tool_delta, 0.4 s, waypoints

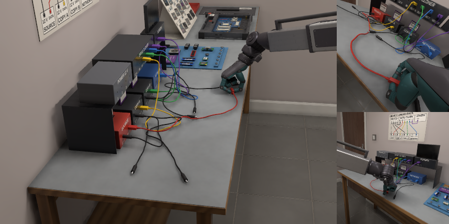R 226 780 1656, 4 98 -21, -100 3 -4, 0, tips 17 36 104, 20 59 105, 7 32 70, -8 29 64, -18 31 57. Base. Camera 777, -2 46 89, 100 4 0

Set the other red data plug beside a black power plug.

R500500500500500500512t500487500i498512500m499502511r500500507l500500507
